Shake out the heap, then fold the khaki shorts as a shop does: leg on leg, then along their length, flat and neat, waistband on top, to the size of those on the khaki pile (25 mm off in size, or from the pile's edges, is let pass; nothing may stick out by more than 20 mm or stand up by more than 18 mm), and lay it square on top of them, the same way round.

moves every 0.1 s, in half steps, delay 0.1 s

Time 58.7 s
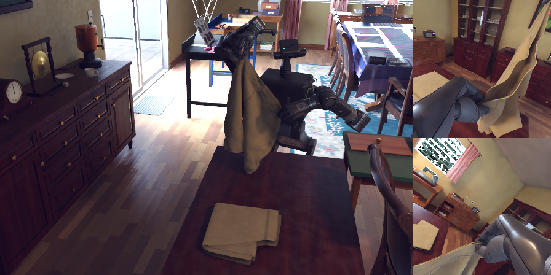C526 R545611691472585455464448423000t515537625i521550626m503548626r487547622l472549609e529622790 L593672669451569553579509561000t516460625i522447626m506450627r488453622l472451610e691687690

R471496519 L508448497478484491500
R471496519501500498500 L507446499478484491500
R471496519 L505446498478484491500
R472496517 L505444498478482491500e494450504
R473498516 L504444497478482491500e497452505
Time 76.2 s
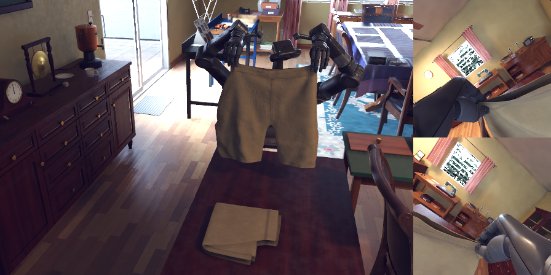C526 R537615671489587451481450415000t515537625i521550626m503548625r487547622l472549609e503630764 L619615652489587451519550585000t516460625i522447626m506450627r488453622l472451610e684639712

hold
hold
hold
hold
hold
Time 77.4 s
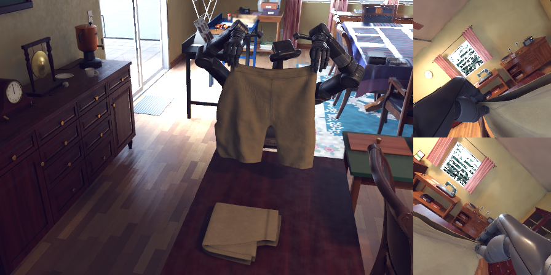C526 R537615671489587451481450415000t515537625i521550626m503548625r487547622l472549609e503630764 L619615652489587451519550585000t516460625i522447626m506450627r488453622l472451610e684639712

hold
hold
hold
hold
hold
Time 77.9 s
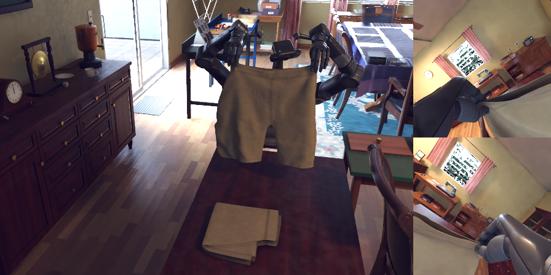C526 R537615671489587451481450415000t515537625i521550626m503548625r487547622l472549609e503630764 L619615652489587451519550585000t516460625i522447626m506450627r488453622l472451610e684639712

hold
hold
hold
hold
hold
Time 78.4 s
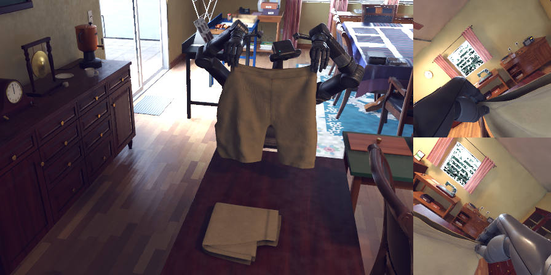C526 R537615671489587451481450415000t515537625i521550626m503548625r487547622l472549609e503630764 L619615652489587451519550585000t516460625i522447626m506450627r488453622l472451610e684639712

hold
hold
hold
R500496500 L500496500
R499498488497500501500 L498498490497500501500
R495500473493500501500 L495500473493500501500
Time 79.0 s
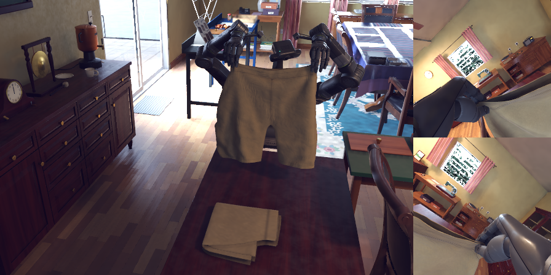C526 R537614670489586451481450416000t515537625i521550626m503548625r487547622l472549609e503630763 L619614651489586451518550584000t516460625i522447626m506450627r488453622l472451610e684639712

R489502453488500503500 L491502454488500503500
R485502439485500504500 L487504438485500504500
R484506428483500503500 L486506429482500505500
R483508425482500505500 L483508425482500505500
R484510423480500504500 L483508425480500504500e485524481
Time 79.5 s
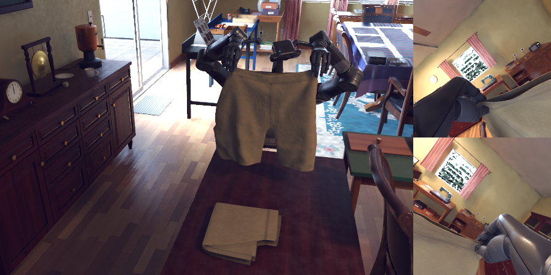C526 R533616653487580441483440422000t515537625i521550626m503548625r487547622l472549609e505634756 L615616635487580441517561578000t516460625i522447626m506450627r488453622l472451610e681644707

R483510425480500504500 L485510426480500504500e484520483
R483512425480500504500 L485512424480500506500
R483512425480500506500 L485514424480500506500
R483514421480500504500 L483514421482500505500
R482516418483500503500 L482516418483500503500
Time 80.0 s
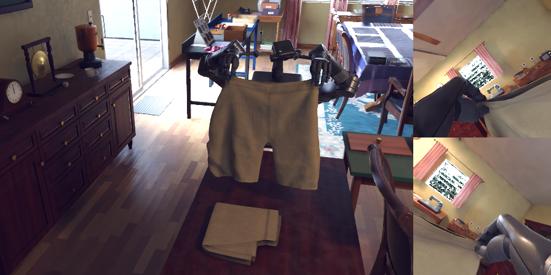C526 R529619632484569429485427433000t515537625i521550626m503548625r487547622l472549609e508640747 L611620614484569429515573567000t516460625i522447626m506449628r488453622l472451610e675650702

R481518411485500504500 L478518412485500504500
R478520407485500504500 L480520408485498504500
R480522413485500504500 L480522413485498504500
R482526427486500502500 L484526428486500502500
R490530460490500502500 L490530460490500502500e468516493
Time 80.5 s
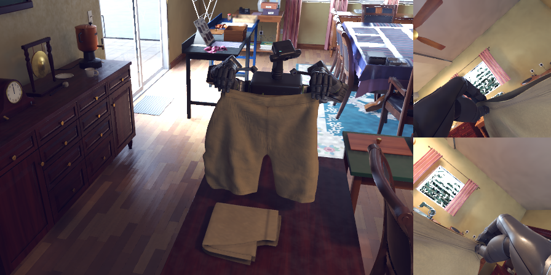C526 R524626609483560421487420442000t515538625i521550626m503548625r487547622l472549609e521648733 L606626591483559421513580558000t516460625i522447626m506449628r488453622l472451610e659655699

R498534495 L500534496
R507542537502500501500 L509542536502500501500
R513554564507500499500 L516552563507500499500
R515556574510500498500 L517558570510500498500
R515556570511500496500 L515558570512500499500
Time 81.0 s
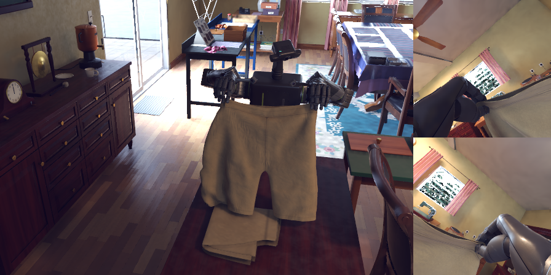C526 R525638616483561423487421440000t515538625i521550626m503548625r487547622l472549609e507651739 L608638598483561422513579559000t516460625i522447626m506449628r488453622l472451610e673663697

R513556564512500497500 L515556565512500497500e561524507
R514556562512500497500 L516556563512500497500e552518507
R515554565512500497500 L515554565512500497500e550514511
R515554565512500497500 L513554564512500497500
R513552564514500498500 L514552562512500497500
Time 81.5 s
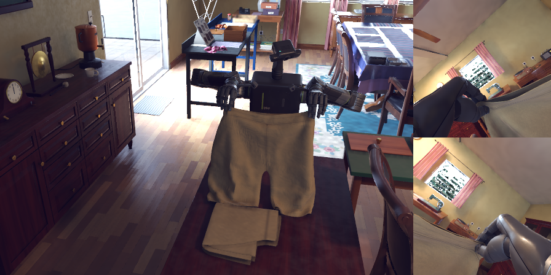C526 R529653632485568429485427433000t515538625i521550626m503548625r487547622l472549609e496654748 L611653614484568428514573567000t516460625i522447626m506449628r488453622l472451610e688668700

R514554562514500498500 L514554562513500495500
R514552562512500497500 L514554562512500497500
R514554562512500497500e476508526 L514554562512500497500
R513554562512500497500e476510526 L514554562512500497500
R514554562511500496500e479508525 L514554562512500497500
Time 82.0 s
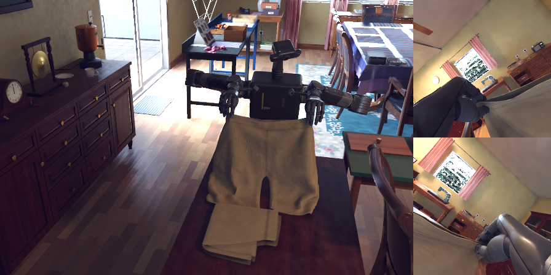C526 R532667648486576436484435426000t515538625i521550626m503548625r487547622l472549609e489656755 L615667630486575436516566574000t516460625i522447626m506449628r488453622l472451610e697673703

R514556562510500498500 L514554562510500498500
R514554562509500500500 L514554562510500498500
R513554560510500498500 L515554561510500498500e529516514
R513554560510500498500 L515554561510500498500e526512515
R515554561510500498500 L513554562508500497500e524512514
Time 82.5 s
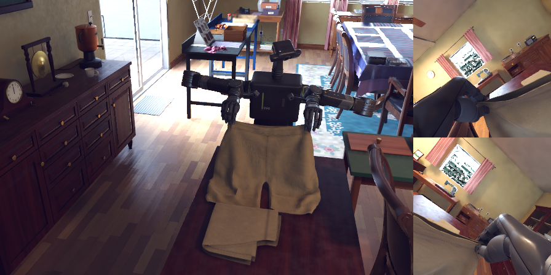C526 R536682663487581443483441421000t515538625i521550626m503548625r487547622l472549609e483660760 L618682646487581442517559579000t516460625i522447626m506449628r488453622l472451610e705678706

R514554562508500497500 L514554562508500497500
R514556562508500497500 L514556562510500498500
R513556562510500498500 L513554560510500498500
R512552557509500500500 L512552557508500497500
R511546552507500499500 L512548553508500497500
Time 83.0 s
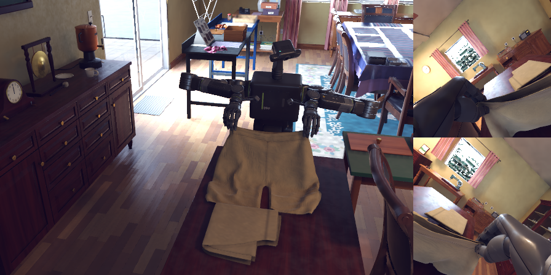C526 R539697679489585448482447417000t515538625i521550626m503548625r487547622l472549609e480665764 L621697661489585448518553583000t516460625i522447626m506449628r488453622l472451610e710682710

R510538543505500498500 L510538543
R507528532505500498500 L507528532505500498500
R505514518 L502514519
R501504507 L501504507
hold
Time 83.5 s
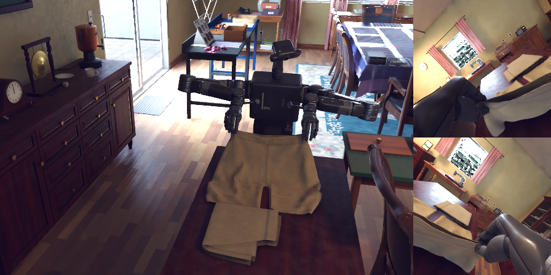C526 R541703686490587451481450415000t515538625i521550626m503548625r487547622l472549609e479667765 L623703668490586451518550585000t516460625i522447626m506449628r488453622l472451610e711685711

hold
R501496503
hold
hold
hold
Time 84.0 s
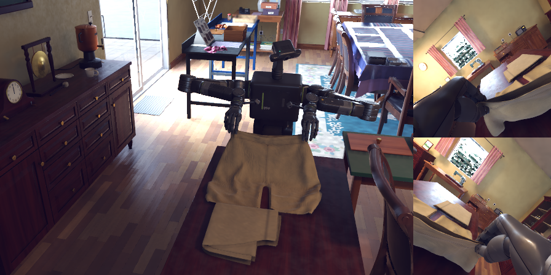C526 R541703686490587451481450415000t515538625i521550626m503548625r487547622l472549609e479667765 L623703668490587451518550585000t516460625i522447626m506449628r488453622l472451610e711685711

hold
hold
L499498502
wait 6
L500496500
R500498500 Le502492501 B499500500
R499498497 L499496497 B498500500
R499498497 L500498496 B497500500
R498496495 L498496495 B496500500
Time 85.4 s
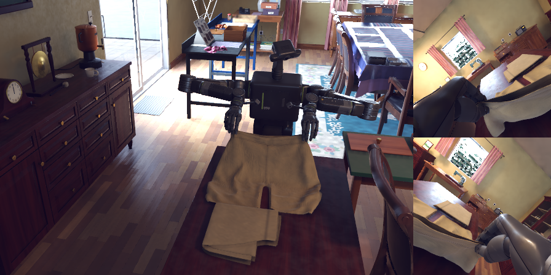C526 R541703686490587451481450415000t515538625i521550626m503548625r487547622l472549609e479667765 L623703667490587451518550585000t516460625i522447626m506449628r488453622l472451610e711684711

R497496492 L499498493 B495500500
R498496490 L497496492 B494500500
R498498490 L498498490 B494500500
R498498490 L496496489 B493500500
R495498487 L498498486 B492500500
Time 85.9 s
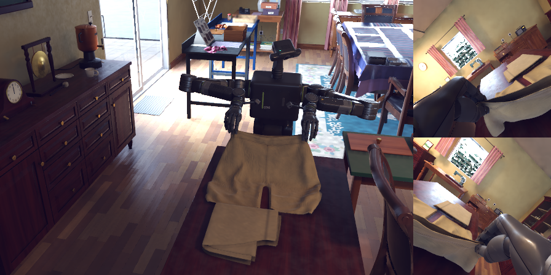C526 R541703686490587451481450415000t515538625i521550626m503548625r487547622l472549609e480667767 L623704667490587451518550585000t516460625i522447626m506449628r488453622l472451610e711684714

R496496485e504494495 L496496485 B491500500
R496496485e505494494 L498496486 B491500500
R495496482e503498495 L497496483 B490500500
R495498482e503498495 L496498480 B489500500
R496498480e505502489 L494500480 B488500500
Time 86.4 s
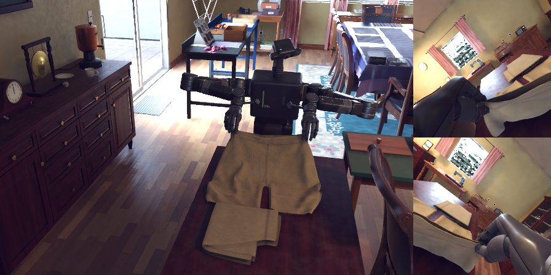C526 R540703686490587451481450415000t515538625i521550626m503548625r487547622l472549609e482666771 L623703667490587451518550585000t516460625i522447626m506449628r488453622l472451610e711684718

R495496478e504500491 L495498478 B487500500
R493498477 L495496478 B487500500
R493498477 L493496477 B487500500
R494498475 L494496475 B486500500
R493498472 L493498472 B485500500
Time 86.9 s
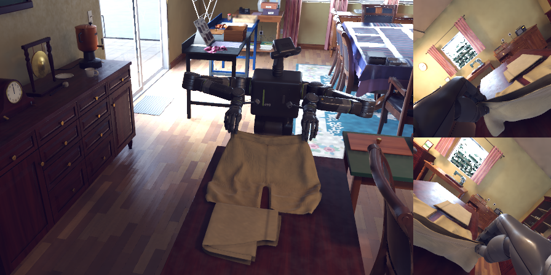C526 R541703685490587451481450415000t515538625i521550626m503548625r487547622l472549609e485667775 L623703667490587451518550585000t516460625i522447626m506449628r488453622l472451610e711685723

R494496475 L495498473 B484500500
R494494475 L495496473 B484500500
R494498471 L494498471 B484500500
R493498468 L492496470e488496492 B484500500
R491498467 L491498469e488494492 B483500500
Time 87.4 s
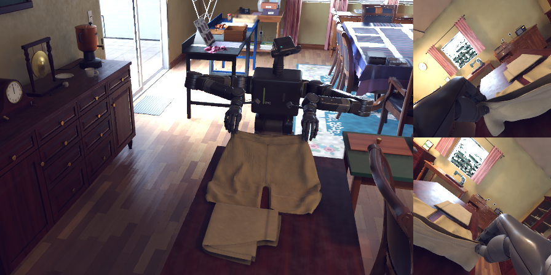C526 R541703686490587451481450415000t515538625i521550626m503548625r487547622l472549609e488667780 L623704668490587451518550585000t516460625i522447626m506449628r488453622l472451610e710685729

R492496470 L492496470 B483500500
R492496472 L492498470 B482500500
R492496470 L493496468 B482500500
R491498467 L491498467 B482500500
R491496467 L493496468 B482500500
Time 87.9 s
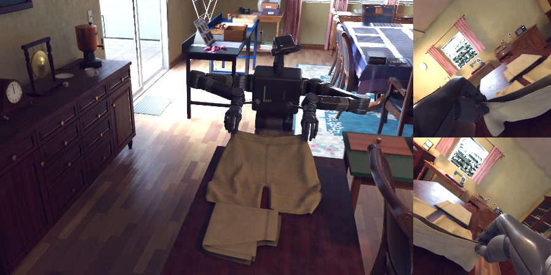C526 R541703686490587452481450415000t515538625i521550626m503548625r487547622l472549609e491667784 L623703668490587451518550585000t516460625i522447626m506449628r488453622l472451610e708685734

R492498465 L494498466 B481500500
R493498468 L493498468 B481500500
R493496468 L491496467 B482500500
R491496467 L491496467 B482500500
R490498466 L492496465e482494491 B482500500
